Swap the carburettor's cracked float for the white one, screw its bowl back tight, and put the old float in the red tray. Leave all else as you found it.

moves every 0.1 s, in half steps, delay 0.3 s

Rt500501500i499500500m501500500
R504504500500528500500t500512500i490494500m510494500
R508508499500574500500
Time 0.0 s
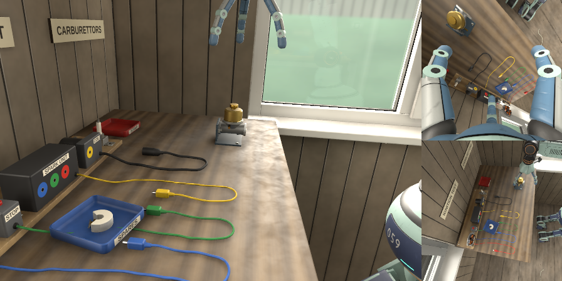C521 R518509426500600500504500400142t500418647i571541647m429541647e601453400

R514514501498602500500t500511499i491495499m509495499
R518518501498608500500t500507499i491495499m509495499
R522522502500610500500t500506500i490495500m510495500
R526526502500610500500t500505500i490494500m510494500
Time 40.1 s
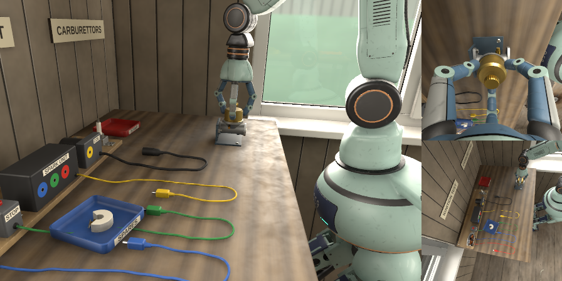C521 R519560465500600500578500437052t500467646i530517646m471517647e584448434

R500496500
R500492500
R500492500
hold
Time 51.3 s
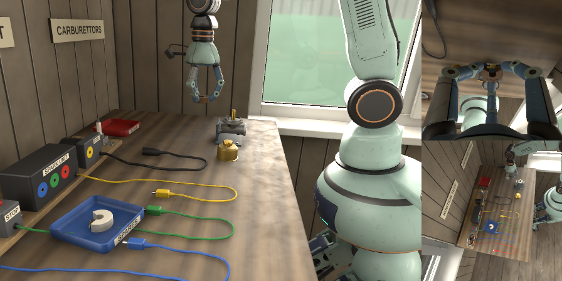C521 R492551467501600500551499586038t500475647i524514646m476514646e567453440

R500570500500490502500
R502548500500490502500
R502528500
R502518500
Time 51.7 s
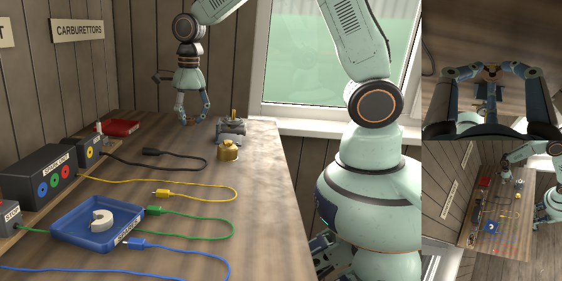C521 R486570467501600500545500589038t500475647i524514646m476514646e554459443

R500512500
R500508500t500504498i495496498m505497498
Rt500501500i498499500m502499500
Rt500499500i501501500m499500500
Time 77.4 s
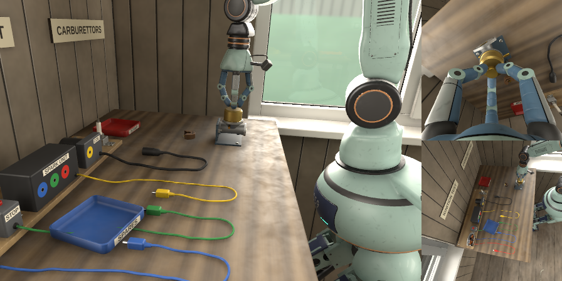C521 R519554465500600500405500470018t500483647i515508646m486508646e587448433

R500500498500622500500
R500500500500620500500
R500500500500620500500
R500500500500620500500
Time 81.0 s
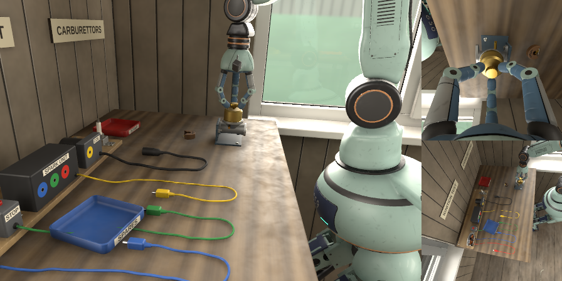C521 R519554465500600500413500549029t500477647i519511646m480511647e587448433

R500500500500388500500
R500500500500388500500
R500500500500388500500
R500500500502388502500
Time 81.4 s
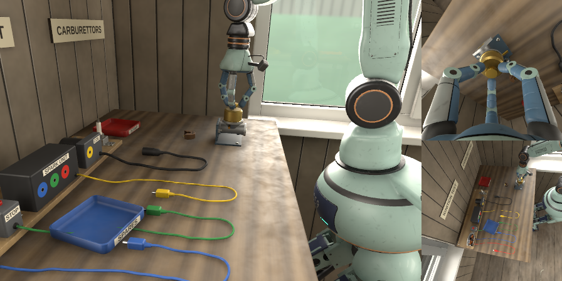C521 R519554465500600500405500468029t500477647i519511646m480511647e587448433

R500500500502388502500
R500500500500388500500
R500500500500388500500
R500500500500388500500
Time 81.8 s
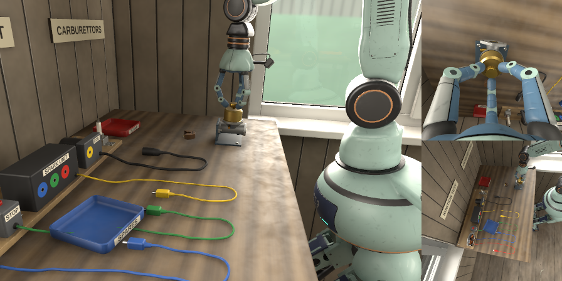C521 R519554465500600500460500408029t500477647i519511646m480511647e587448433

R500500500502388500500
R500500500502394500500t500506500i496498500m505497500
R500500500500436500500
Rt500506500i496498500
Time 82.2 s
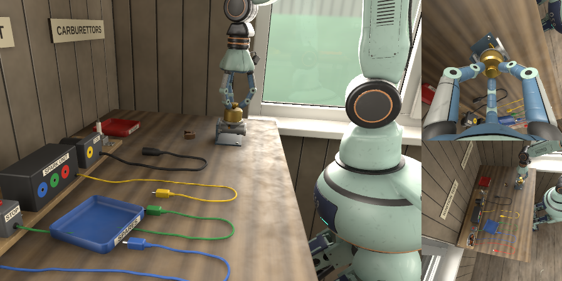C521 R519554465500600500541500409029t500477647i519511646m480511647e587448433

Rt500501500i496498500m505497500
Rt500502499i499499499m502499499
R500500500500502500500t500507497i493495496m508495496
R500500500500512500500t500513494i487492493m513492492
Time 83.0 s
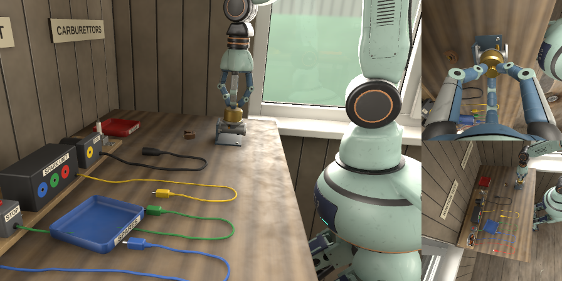C521 R518554465500600500574500433018t500483647i515509646m486509646e587448433

R500500500498622500500
R500500500498622500500
R500500498500620500500
R500500498500620500500
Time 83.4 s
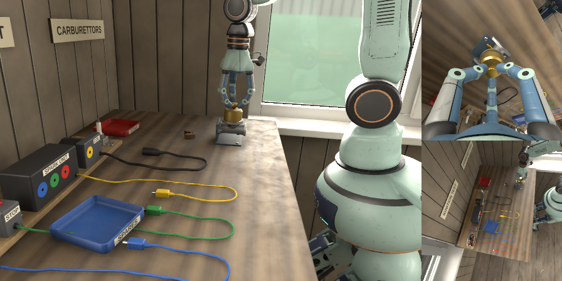C521 R518554465500600500487500401018t500484647i515509646m486509646e587448433

R500500500498618500500
R500500500498620500500
R500500498498622498500
R500500498500622500500
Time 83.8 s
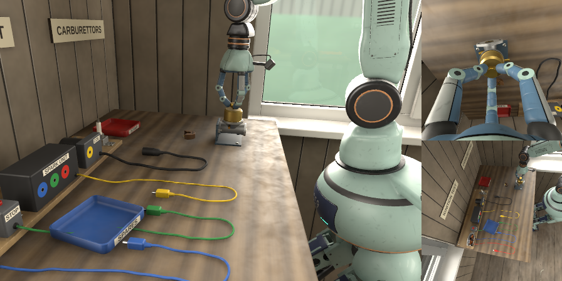C521 R519554465500600500421500439018t500483647i515508646m486509646e587448433

R500500500500620500500
R500500498500622500500
R500500500498622500500
R500500500498620500500
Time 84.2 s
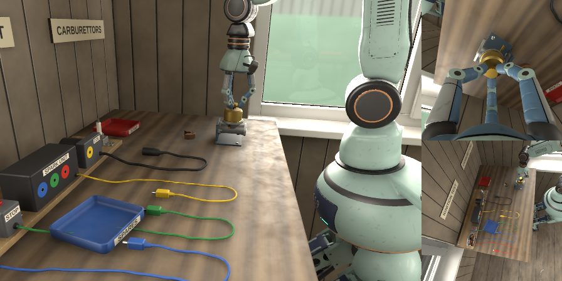C521 R519554465500600500403500524018t500484647i515509646m486509646e587448433

R500500500500620500500
R498500500500620500500
R500500500500620500500
R500500500500620500500
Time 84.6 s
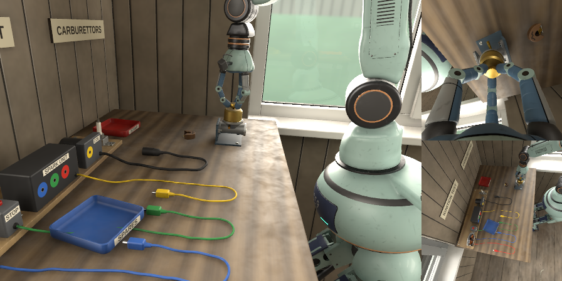C521 R519554465500600500459500591018t500484647i515509646m486509646e587448433

R500500500500620500500
R500500500500622500500
R500500500500622500500m514489491
R500500500500612500500
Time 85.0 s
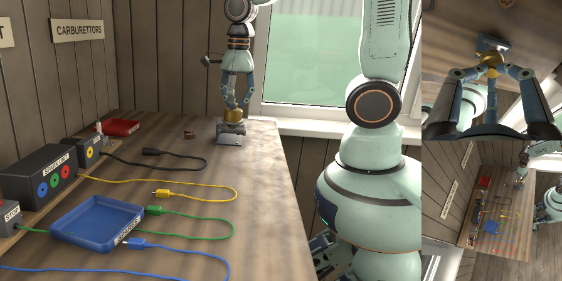C521 R519554465500600500545500589018t500484647i515509646m486509646e587448433

R500500500500570500500
R500500500500526500500
hold
hold
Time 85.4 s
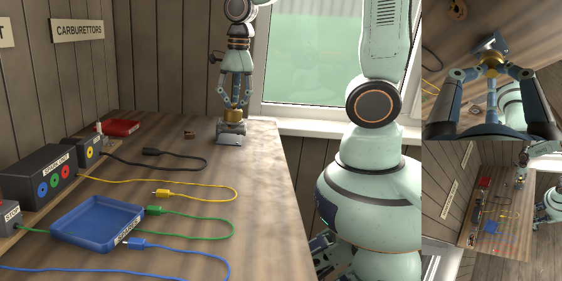C521 R519554465500600500597500524018t500484647i515509646m486508646e587448433

R500500500500550500500
R500500500498592500500
R500500500498568500500
hold
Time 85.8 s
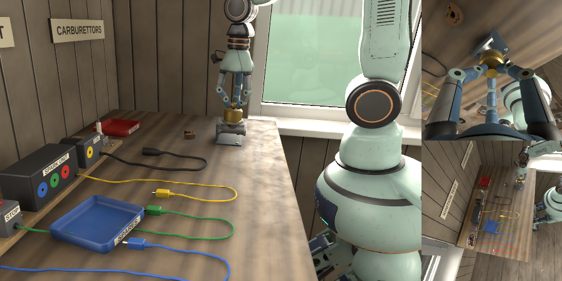C521 R519554465500600500599500517018t500484647i515509646m486508646e587448433

hold
hold
Rt500507497i492496496m507494496
R500500500500490500500t500499500i499500500m501500500
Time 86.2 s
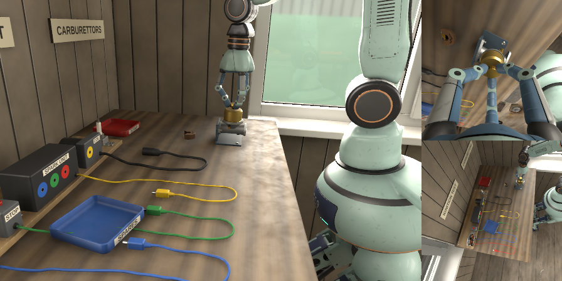C521 R519554465500600500597500477018t500484647i515509646m486508646e587448433

R500500500500450500500t500498500i502501500m498501500
R500500500502410500500t500496500i504502500m497502500
R500500500502392500500t500496500m497502500
R500500500500390500500t500497500m498502500
R500500500500388500500t500498500
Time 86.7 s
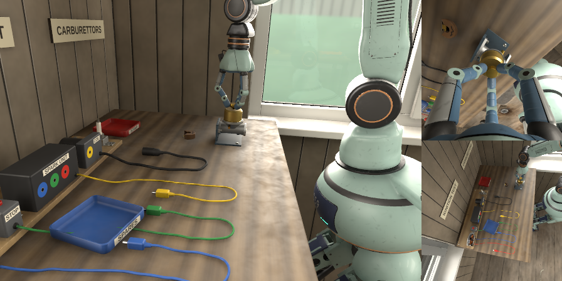C521 R519554465500600500600500503022t500481647i516510646m484509647e587448433

R500500500500388500500m499501500
R500500500500390500500
R500500500500390500500
R500500500500388500500
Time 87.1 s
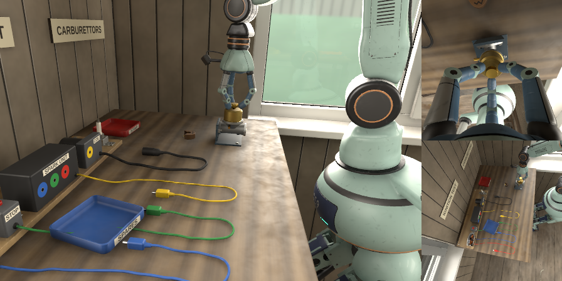C521 R519554465500600500565500576028t500478647i519511646m481511647e587448433

R500500500500388500500
R500500500500388500500
R500500500500388500500
R500500500500390500500
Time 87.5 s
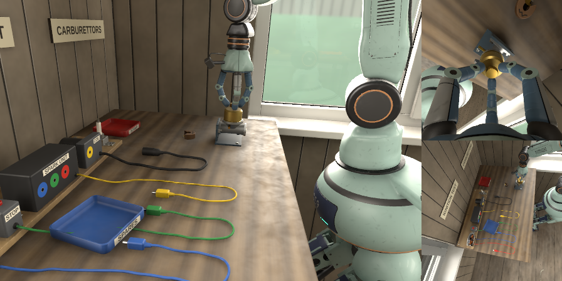C521 R519554465500600500488500599029t500477647i519511646m481511647e587448433

R500500500500388502500
R500500500500388500500
R500500500500386500500
R500500500500386500500
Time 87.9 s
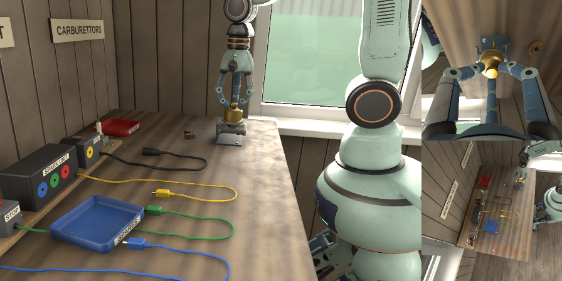C521 R519554465500600500413500549029t500477647i519511646m481511647e587448433

R500500500500390500500
R500500500502390500500
R500500500502388502500
R500500500500388500500
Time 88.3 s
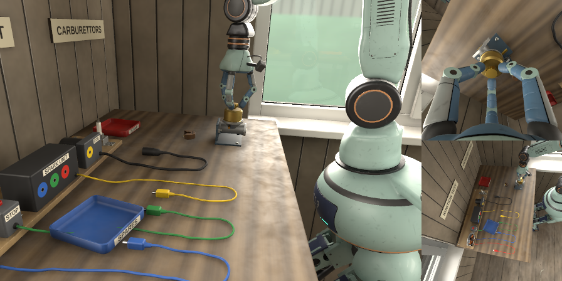C521 R519554465500600500403500478029t500477647i519511646m481511647e587448433

R500500500500388500500
R500500500500390500500
R500500500500390500500
R500500500502388500500
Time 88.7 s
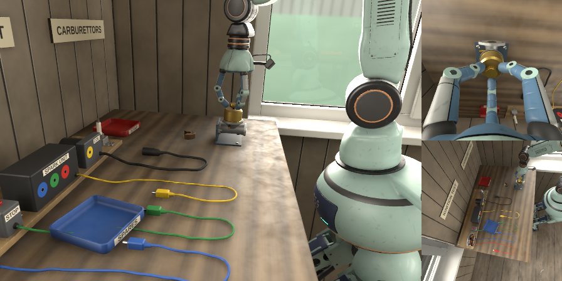C521 R519554465500600500452500413029t500477647i519511646m481511647e587448433

R500500500502388502500
R500500500500388500500
R500500500500396500500t500506500i497498501m504497500
R500500500500436500500
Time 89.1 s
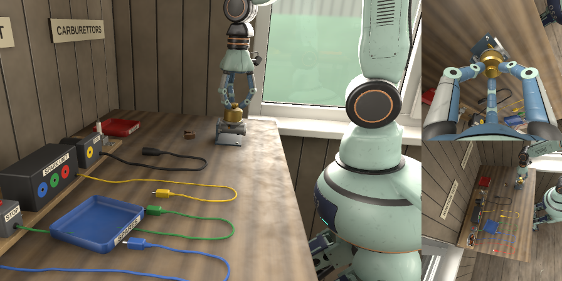C521 R519554465500600500532500405029t500477647i519511646m481511647e587448433

Rt500506500i496498500m504497500
Rt500501500i495497500m505497500
R500500500500502500500i495497499m502499500
R500500500500504500500t500505498i495497498m505498498
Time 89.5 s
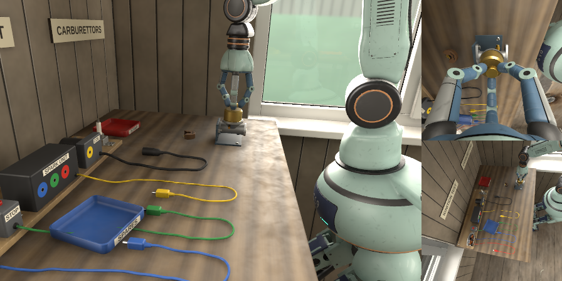C521 R519554465500600500580500440022t500482647i517510647m484509647e587448433

R500500500500512500500t500511495i490494494m510494494
R500502500500552500500t500512495i488493493m512493493
R500500500500594500500
R500500500500614500500t500511495i487493493
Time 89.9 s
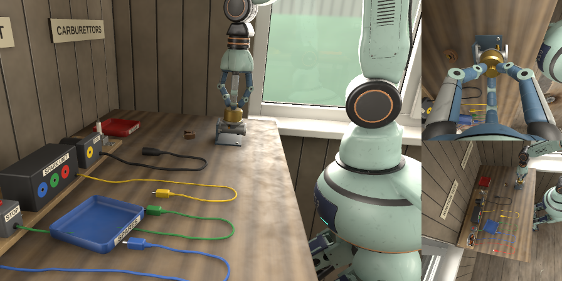C521 R519554465500600500578500438020t500482647i516509647m485509647e587448433

R500500500500620500500t500512494i486493492m513491492
R500500500498620500500t500514493i484492491m514490491
R500500500498620500500m515490490
R500500500500620500500i484491491m515490491
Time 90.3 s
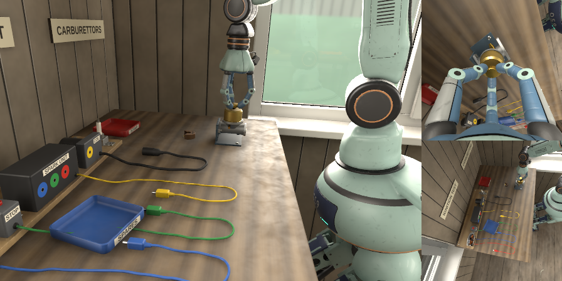C521 R518554465500600500521500402018t500483647i515508647m486509646e587448433

R500500498500622498500
R500500498498622500500
R500500500498622500500
R500500498500622500500
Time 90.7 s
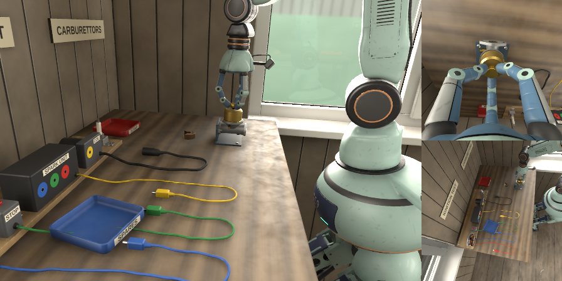C521 R519554465500600500437500423018t500483647i515508647m486508646e587448433

R500500498500618500500
R500500500498620500500
R500500500498620500500
R500500498500622500500
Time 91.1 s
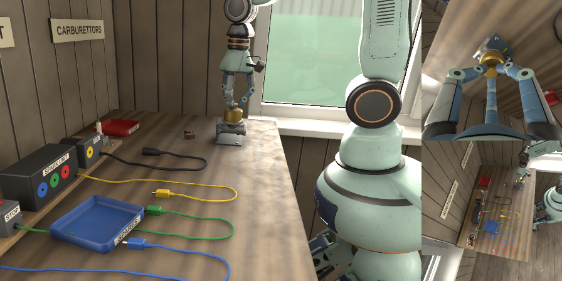C521 R519554465500600500400500502018t500483647i515508646m486508646e587448433

R500500498500620500500
R500500500498618500500
R498500500498620500500
R498500500500622500500
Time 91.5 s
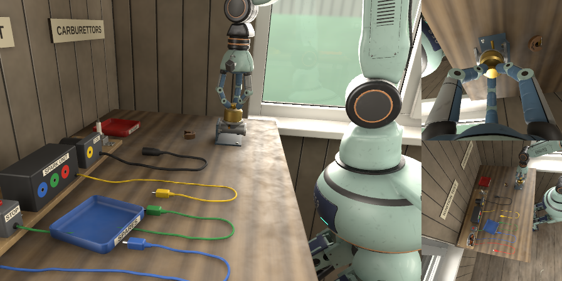C521 R519554465500600500449500586018t500484646i515508646m486508646e587448433

R500500500500620500500
R500500500500622500500
R500500500500622500500
R500500500500620500500
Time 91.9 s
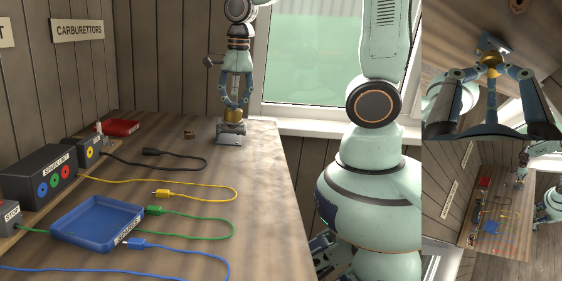C521 R519554465500600500535500594018t500483646i515508646m486508646e587448433

R500500500500612500500
R500500500500572500500
hold
hold
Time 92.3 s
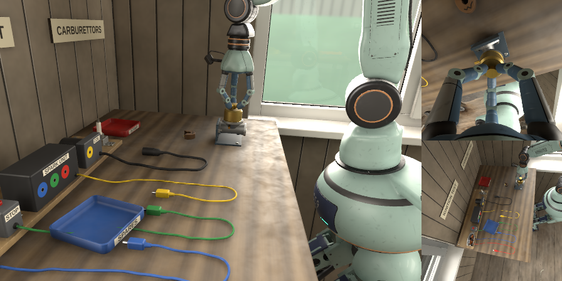C521 R519554465500600500591500542018t500483647i515508646m486508646e587448433

Ri483492491m515489491
R500500500498508500500
R500500500498550500500
R500500500500586500500
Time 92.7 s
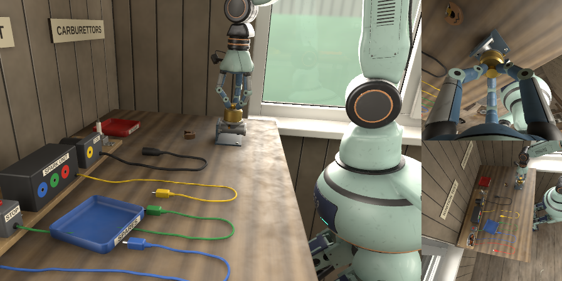C521 R519554465500600501598500522018t500483647i515508646m486508646e587448433

R500500500500566498500
R500500500500526500500
hold
hold
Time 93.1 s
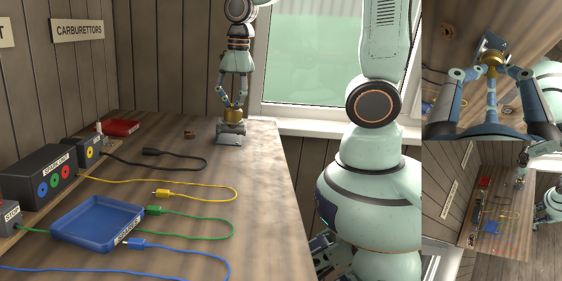C521 R519554465500600500598500479018t500483647i515509646m485508646e587448433

R500500500500498500500t500510495i488493493m512492493
R500500500500488500500t500503499i496497498m504497498
R500500500500450500500t500499500i501501500m499501500
R500500500500412500500t500497500i503501500m498502500
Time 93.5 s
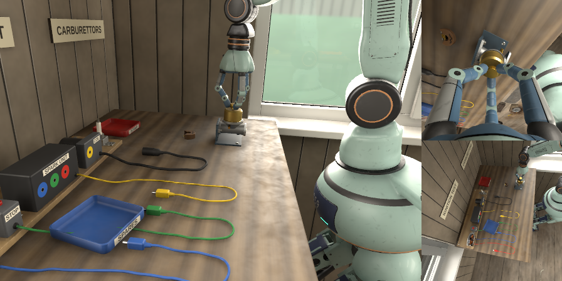C521 R519554465500600500597500477018t500484646i514509646m485508646e587448433

R500500500500394500500t500495500i504502500m496503500
R500500500502388500500m497502500
R500500500502388500500
R500500500500388500500m499501500
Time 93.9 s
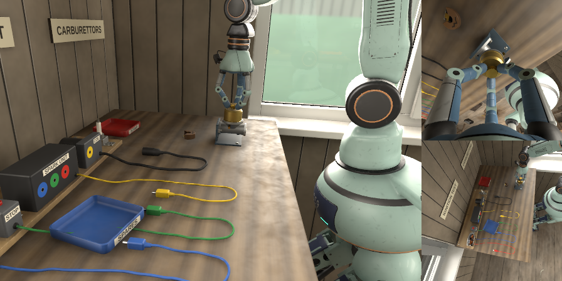C521 R519554465500600500597500523023t500481647i516511647m483509647e587448433

R500500500500388500500i501500500
R500500500500390500500m500501500
R500500500500388500500
R500500500500390500500
